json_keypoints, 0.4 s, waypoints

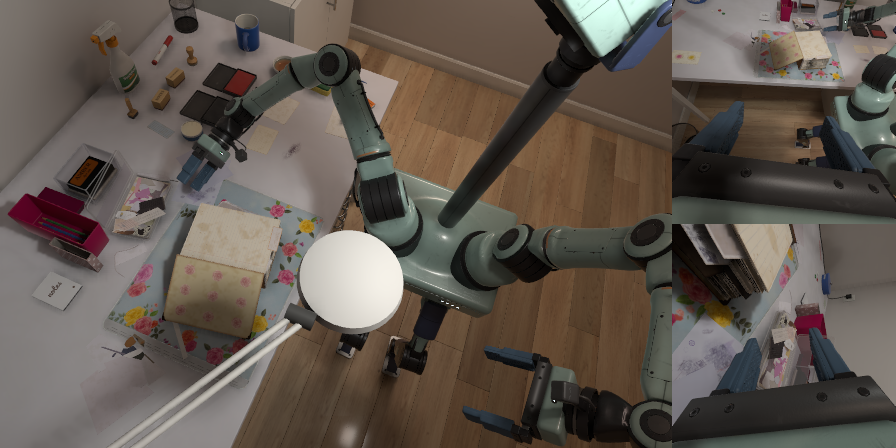R 17 -658 97, 89 -23 -40, 38 -15 91, 60. L 307 83 401, -8 -78 -62, -99 13 -4, 94. Camera 525 -157 1104, -48 -9 -87, -36 93 10
{"right": {"points": [-89.5, -630.7, 144.9, 1.8, -652.0, 59.9, 32.0, -663.8, 133.1]}, "left": {"points": [315.9, 176.5, 475.5, 250.1, 89.9, 399.2, 363.1, 75.4, 403.5]}}

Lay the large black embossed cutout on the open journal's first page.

{"right": {"points": [-38.6, -671.5, 101.9, 54.0, -696.9, 19.5, 83.0, -705.3, 93.6]}, "left": {"points": [316.0, 176.8, 475.4, 250.2, 90.1, 399.2, 363.2, 75.6, 403.4]}}
